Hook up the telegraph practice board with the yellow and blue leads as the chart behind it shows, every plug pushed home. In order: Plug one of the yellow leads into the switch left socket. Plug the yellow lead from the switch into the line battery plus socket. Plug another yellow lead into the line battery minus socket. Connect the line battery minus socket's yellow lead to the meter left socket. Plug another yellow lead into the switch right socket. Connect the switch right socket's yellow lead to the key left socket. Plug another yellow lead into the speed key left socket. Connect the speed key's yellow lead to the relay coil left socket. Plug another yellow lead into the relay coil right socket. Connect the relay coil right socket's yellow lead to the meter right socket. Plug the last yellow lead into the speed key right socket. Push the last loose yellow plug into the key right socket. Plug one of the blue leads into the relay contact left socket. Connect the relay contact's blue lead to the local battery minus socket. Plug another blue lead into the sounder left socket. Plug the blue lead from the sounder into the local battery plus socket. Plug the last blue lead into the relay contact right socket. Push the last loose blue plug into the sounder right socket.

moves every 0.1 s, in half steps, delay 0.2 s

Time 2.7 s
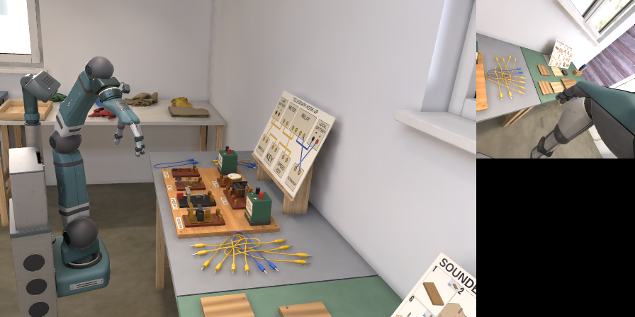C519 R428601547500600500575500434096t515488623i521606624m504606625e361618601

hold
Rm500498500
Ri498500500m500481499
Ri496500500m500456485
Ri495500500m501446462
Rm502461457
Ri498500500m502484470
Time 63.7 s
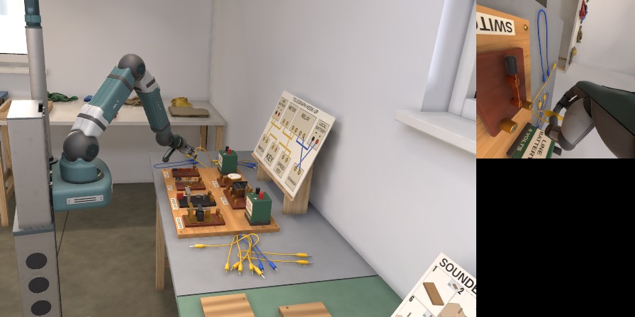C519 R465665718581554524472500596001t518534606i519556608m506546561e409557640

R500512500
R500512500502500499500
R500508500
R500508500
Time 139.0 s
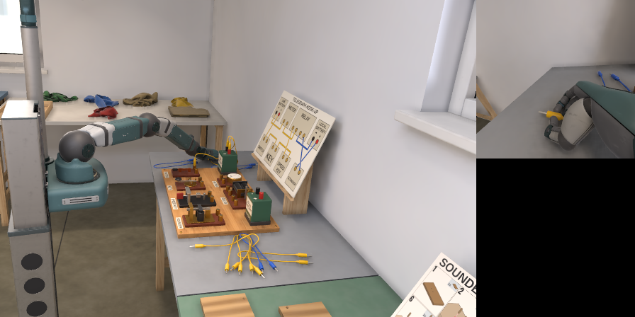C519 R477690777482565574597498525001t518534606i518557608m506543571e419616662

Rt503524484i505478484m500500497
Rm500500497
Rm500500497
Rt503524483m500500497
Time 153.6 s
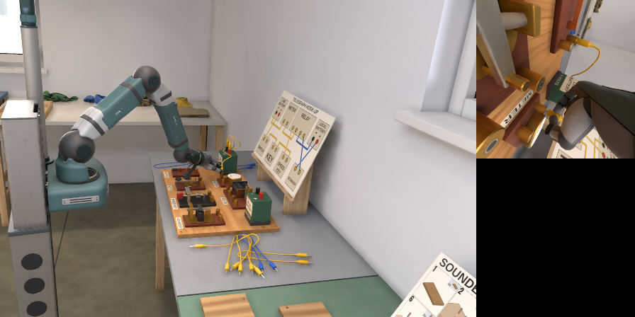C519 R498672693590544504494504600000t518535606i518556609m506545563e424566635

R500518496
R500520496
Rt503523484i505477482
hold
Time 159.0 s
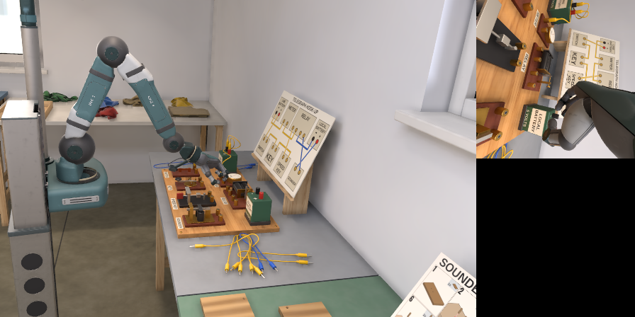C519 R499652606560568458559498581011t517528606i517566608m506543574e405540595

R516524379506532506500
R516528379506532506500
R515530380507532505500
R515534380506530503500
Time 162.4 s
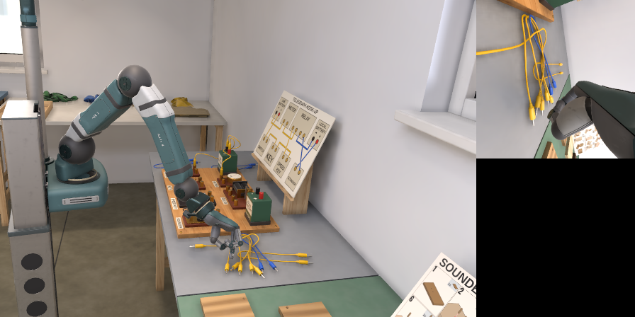C519 R507676529518579442596498527000t525549582i516553626m506544578e429557567

R506508481517516502500i501496499m500500499
R507520476523520504500
R505536477521520505500t499499500i500499500
R503538485515514503500
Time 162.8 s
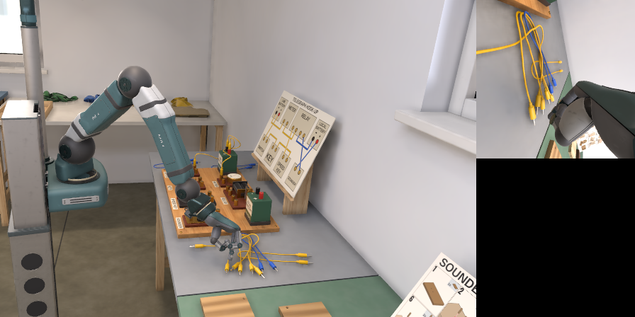C519 R507677528514583446598497521000t522545580i517549625m506543574e429558566

R503528494
R500516500
R500510500
R500508500
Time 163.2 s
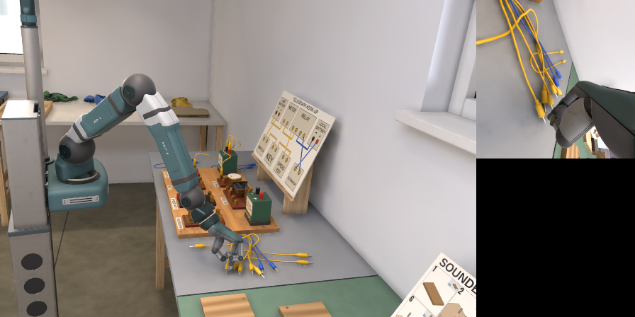C519 R508685524506589454599498510000t521544580i517547624m506543574e433563562

hold
hold
R496498500
R480500502500502500500
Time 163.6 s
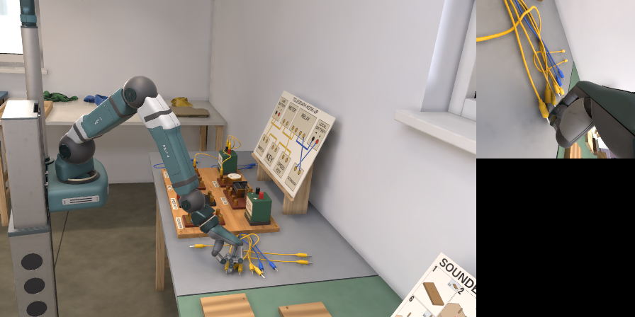C519 R508686524507589454599498511000t521544580i517547624m506543574e434564562

R464500501
R455494502500504500500
R458486502500504500500
R473472501
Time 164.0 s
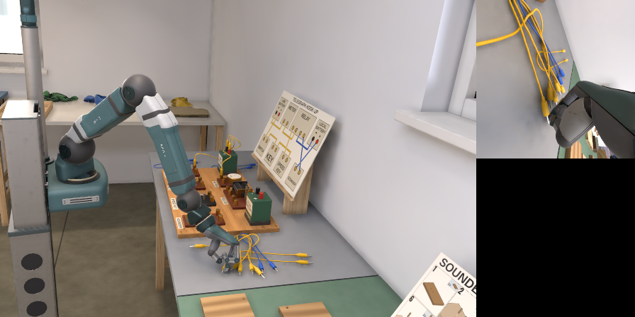C519 R504686525506589454600498510000t521544580i517547624m506543574e432562562

R489458501
R497450499
R499450498
R500464500
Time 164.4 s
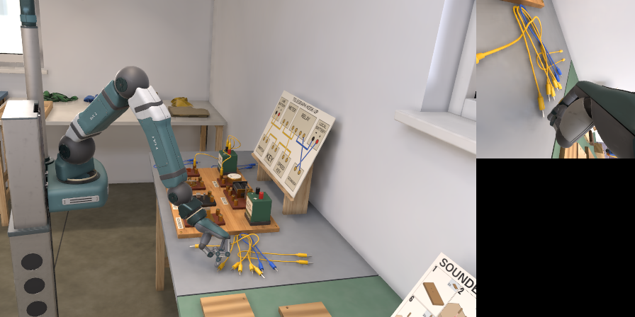C519 R498680525506589454600498508000t521544580i517547624m506543574e427556563

R500478500
R502488499
R502494499
hold
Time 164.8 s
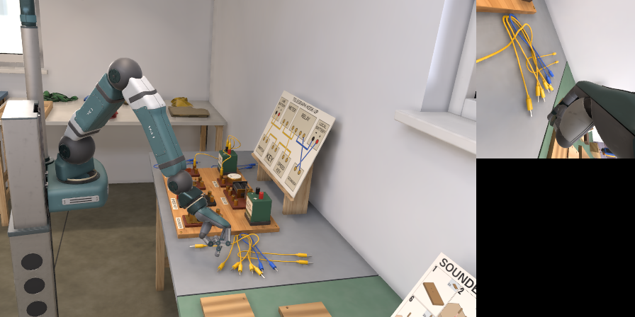C519 R498672525506589454600498508000t521544580i517547624m506543574e422552566

R500498500
hold
hold
hold
Rt500500502i499504501
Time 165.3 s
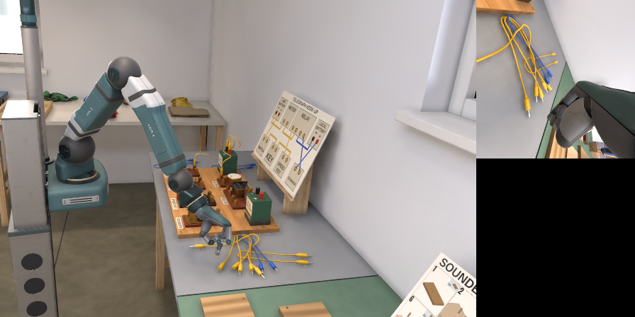C519 R498671525506589454600498508000t521544580i517547624m506543574e421551566

Rt500499515i498518504
Rt497483537i497538504
Rt495455540i499546500
Rt495447524i500541495
Rt497462506
Rt499482498
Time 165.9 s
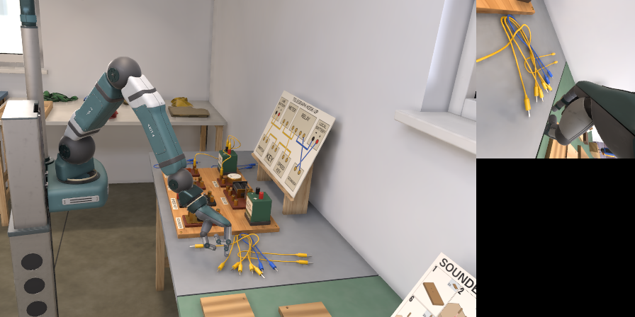C519 R498671525506589454600498508020t518527618i515581629m506543574e421551566

hold
hold
Rt500512501i500492500
Rt500511501i500488500
Rt500512500i500489499
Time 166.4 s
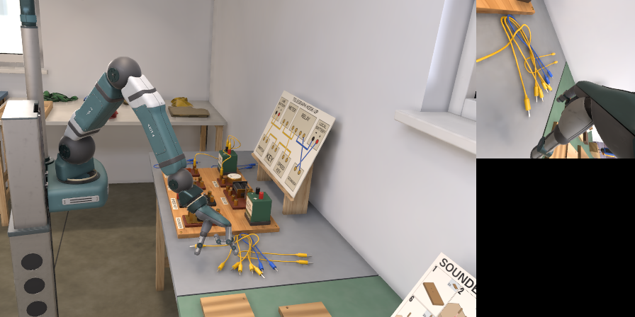C519 R498671525506589454600498508070t515488623i515602625m506543574e421551566

Rt500510495i500489488
Rt500512488i501488483
Rt501512483i501490485
Rt501509487i501491493
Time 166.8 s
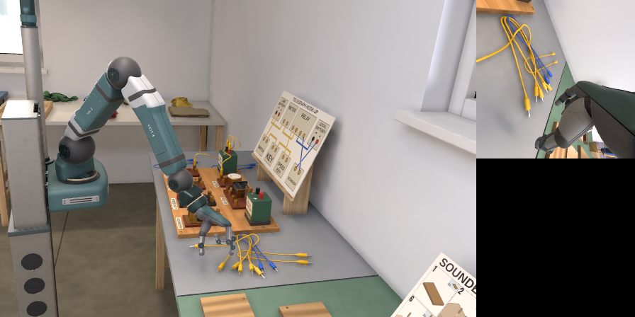C519 R498671525506589454600498508046t515504623i515586622m506543574e421551566

Rt501512493i501490498
Rt500510498i500495500
Rt500504499i500496500
Ri500498500
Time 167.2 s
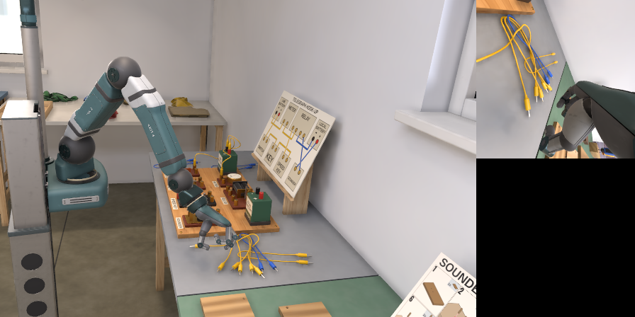C519 R498671525506589454600498508024t517519607i517572608m506543574e421551566

Rt500499500
Rt500502500
Ri500497499
Rt501500500i500499500
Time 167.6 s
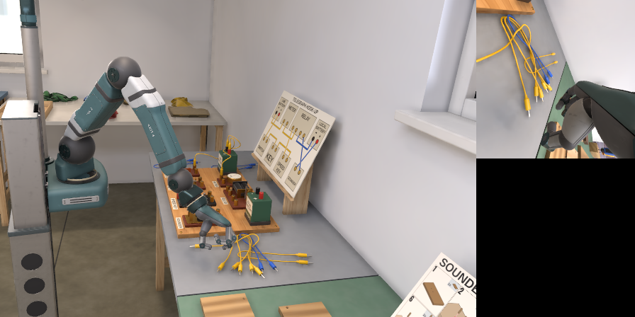C519 R498671525506589454600498508017t517524606i517568608m506543574e421551566

Rt501503499i501497499
Rt500501500i500501500
Rt500501500
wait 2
R499498503495496498500
R498500508490490499500
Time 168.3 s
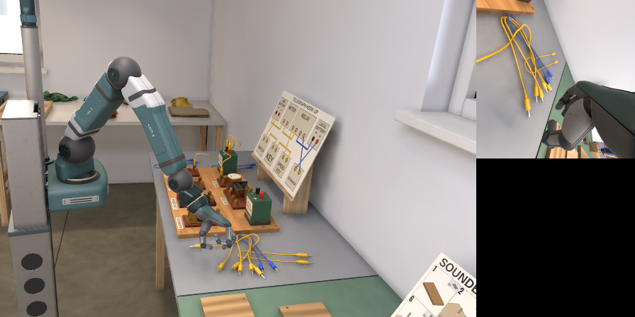C519 R498671525506589454600498508014t517526606i517567607m506543574e421551566

R498510513485486497500
R499520514480482497500
R500522512483484498500
R499518507488490500500
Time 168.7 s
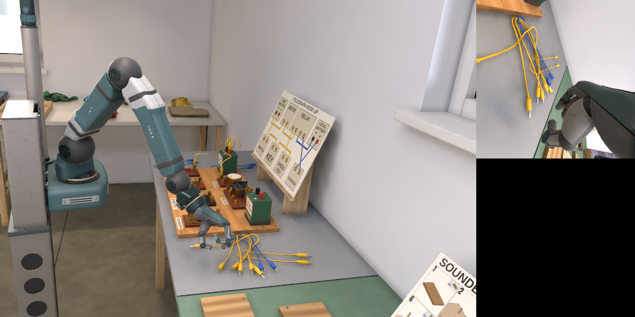C519 R498672527511584447599497516014t517526606i517567607m506543574e422552567

R500512504493494499500
R500510504
hold
R501502502
